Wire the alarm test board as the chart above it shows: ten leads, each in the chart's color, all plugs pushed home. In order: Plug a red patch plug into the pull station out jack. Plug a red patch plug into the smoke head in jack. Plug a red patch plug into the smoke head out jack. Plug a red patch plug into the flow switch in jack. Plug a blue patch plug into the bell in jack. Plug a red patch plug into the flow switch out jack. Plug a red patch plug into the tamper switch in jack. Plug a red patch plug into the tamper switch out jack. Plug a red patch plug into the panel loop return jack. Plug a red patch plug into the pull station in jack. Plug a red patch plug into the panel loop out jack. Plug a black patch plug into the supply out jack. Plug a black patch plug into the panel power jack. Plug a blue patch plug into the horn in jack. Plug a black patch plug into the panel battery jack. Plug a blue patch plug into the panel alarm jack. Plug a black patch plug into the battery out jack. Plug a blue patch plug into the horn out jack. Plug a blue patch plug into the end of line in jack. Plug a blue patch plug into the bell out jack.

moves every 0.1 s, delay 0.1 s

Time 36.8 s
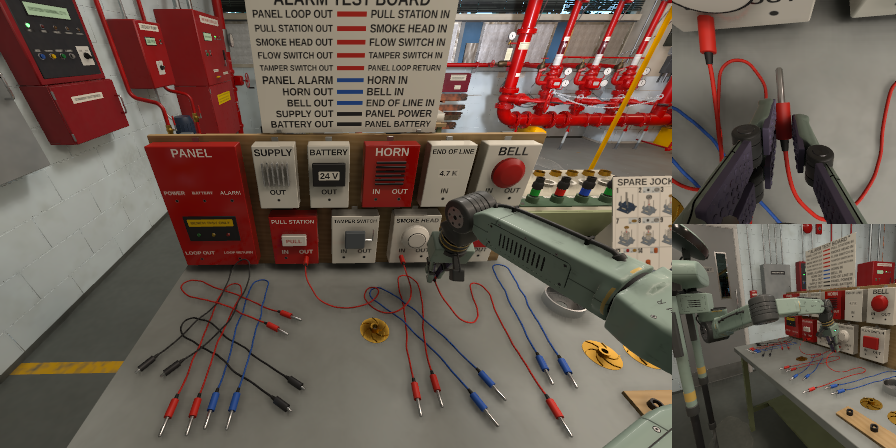C532 R564623387502593536600501492013e585560275

R500505515
hold
hold
hold
R500500505500499500500
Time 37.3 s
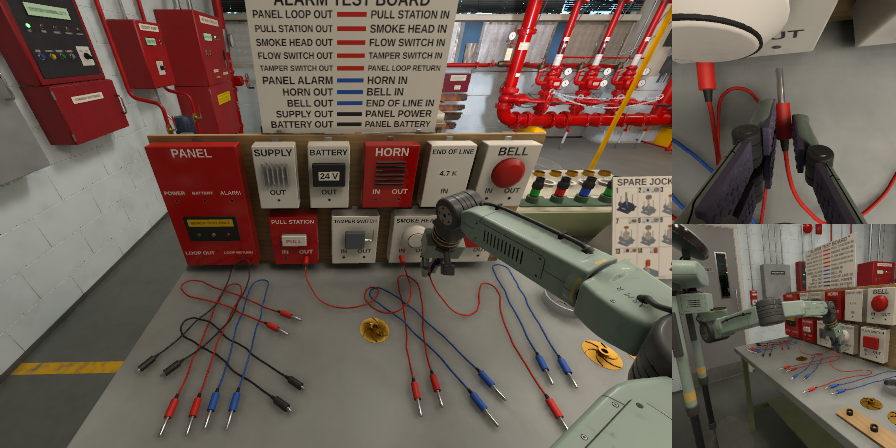C532 R563625392503593537600500491013e582563282

R500500509500498500500
R500500511500498500500
R500500510
R500500509503499499500e498499503
R500500507507498499500e503500495
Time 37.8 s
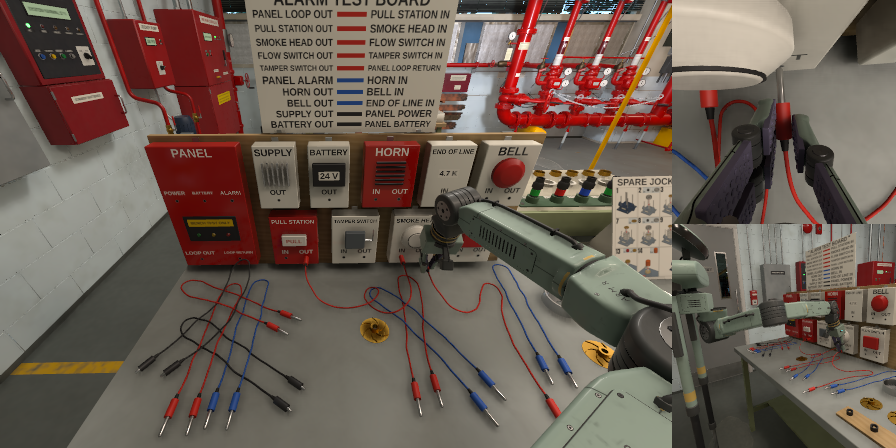C532 R563625397502593537600500494013e581564285

R500500505514497499500e511505480
R500500502521495500500e517510469
R500500500523495500500
R500500500523496500500
R499501500522497501500
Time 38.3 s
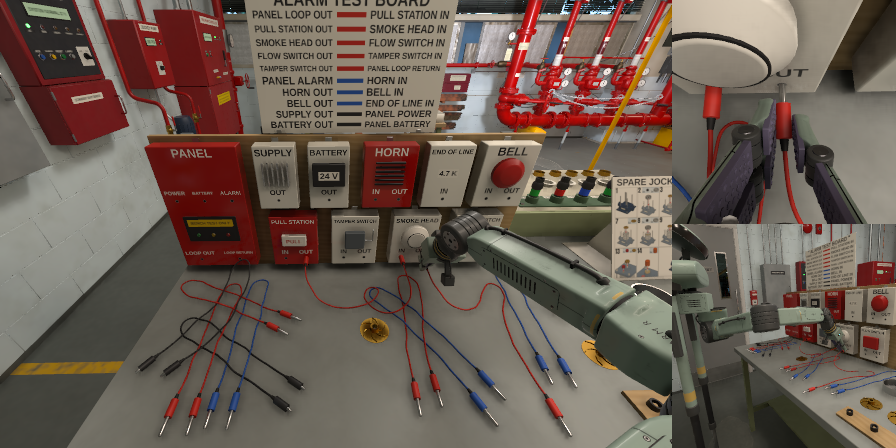C532 R564625398501575566600499500013e588569271

R499501501519498501500
R498501506512499501500
R498502511
R498502515e497501512
R499502518
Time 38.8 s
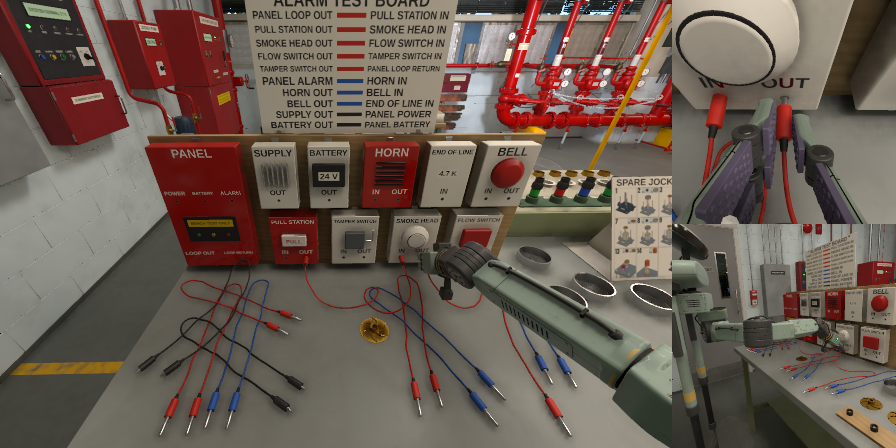C532 R563626400499562578600500501013e591578266

R499502516
hold
hold
R499501504501500500511
R500500502
R500501501
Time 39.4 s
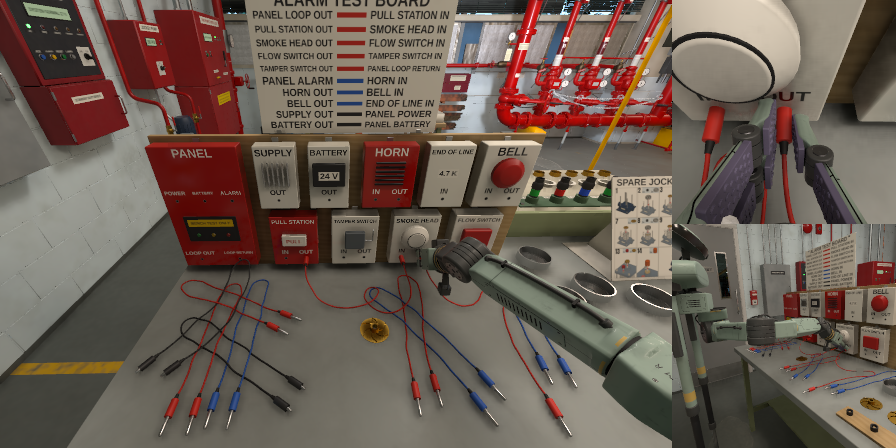C532 R563625403499562579600500501016e590577269

R501499498
R502493489
R505484478500502500500
R510476465498510500500e504480471
R515473457496520500500e502474471
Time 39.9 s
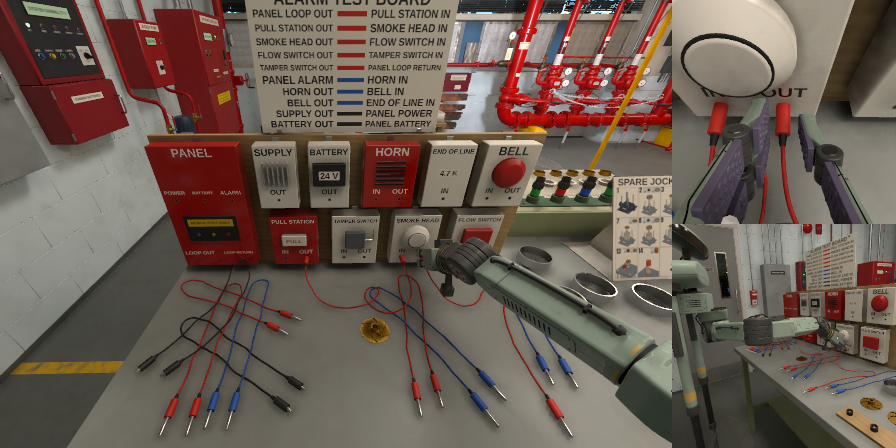C532 R564622398500561579600500500024e591575264

R519475455494532501500e498471483
R522479458494541502500e494471500
R523484462494545503500e491471513
R524485462494547504500e489472520
R526487461494547505500e488476523
